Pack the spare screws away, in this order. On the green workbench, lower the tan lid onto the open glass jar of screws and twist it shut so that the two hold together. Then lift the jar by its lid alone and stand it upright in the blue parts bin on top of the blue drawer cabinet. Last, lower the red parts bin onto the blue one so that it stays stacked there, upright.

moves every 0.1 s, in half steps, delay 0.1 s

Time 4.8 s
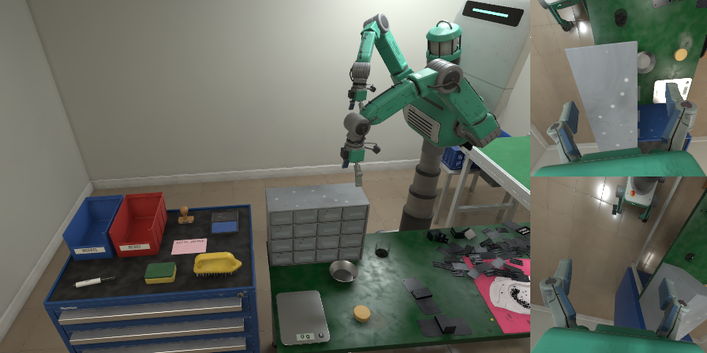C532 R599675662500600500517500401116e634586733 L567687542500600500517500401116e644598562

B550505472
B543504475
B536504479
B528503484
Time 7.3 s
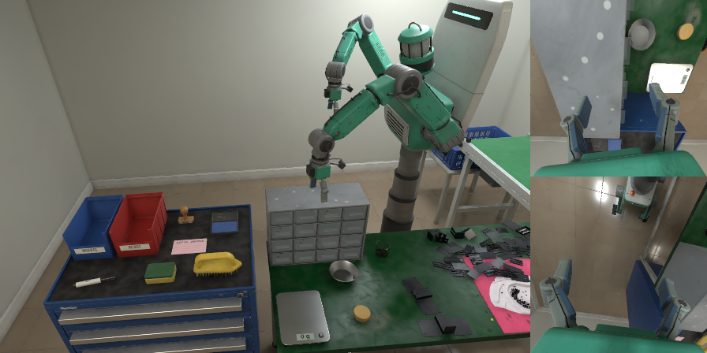C532 R577675666500600500507500400116e618586733 L546699524500600501537501407086e614599548

L543548414498468499500
L538558423500468500500
L536568431500468500500
L533576436497470501500
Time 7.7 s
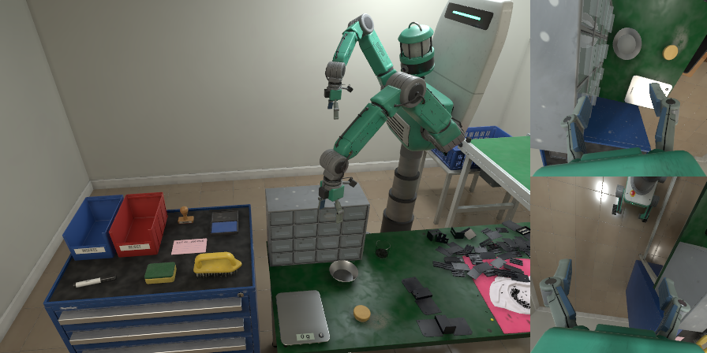C532 R577675666500600500507500400116e618586733 L554711506500600501558501418086e613606538

L531580440497470501500
L530582441498468499500
L530582441500468500500
L530582441499468502500
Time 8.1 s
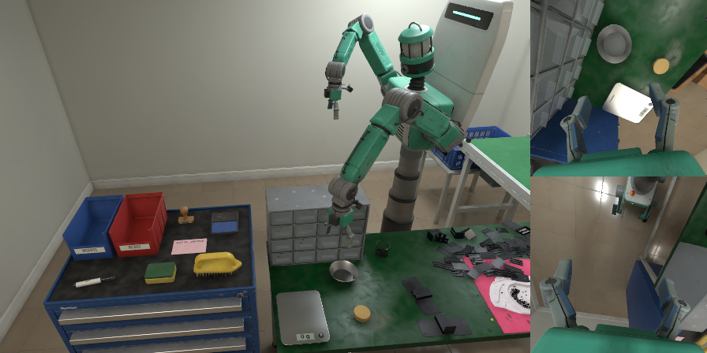C532 R577675666500600500507500400116e618586733 L560729493501600500575500434086e609618529

L531582440499470502500
L533582441497470501500
L532584442497468501500
L529582443499468502500
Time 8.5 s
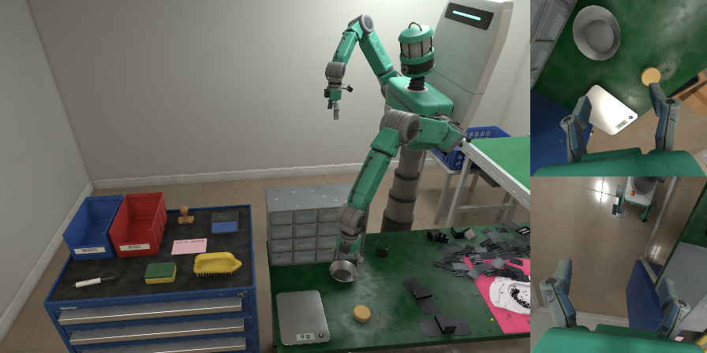C532 R577675666500600500507500400116e618586733 L567748479500600500588500453086e607633520

L528578445499468502500
L527574451499468502500
L522566460499470502500
L518556467500472500500
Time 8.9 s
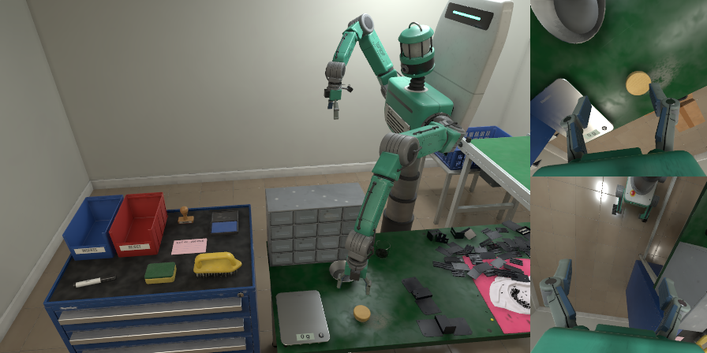C532 R577675666500600500507500400116e618586733 L572765468500600500597500475086e608650513

L514544476500476500500
L510530485499482502500
L507516492499488502500
L504504497
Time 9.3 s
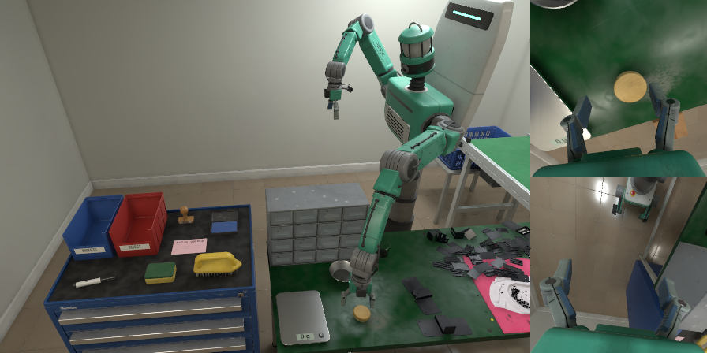C532 R577675666500600500507500400116e618586733 L574775462500600501600500490086e609659511

hold
hold
hold
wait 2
L503492504
